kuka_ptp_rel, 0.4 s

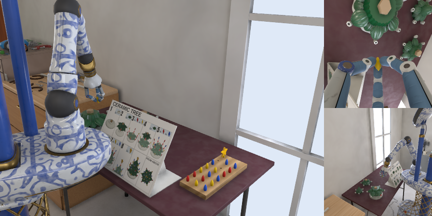R joints -63 21 5 117 -20 25 78, 265 427 977, 22 24 -95, 97 8 24, 8, tips 0 -12 146, 11 6 146, -10 6 146. Torso joints 572. Base. Camera -10 -1055 1514, 37 85 -37, 92 -39 1

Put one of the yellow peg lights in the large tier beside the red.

PTP_REL {A1 -18.68, A2 8.49, A3 -11.11, A4 2.49, A5 -8.24, A6 -10.70, A7 19.18}
GRIP(0.0)
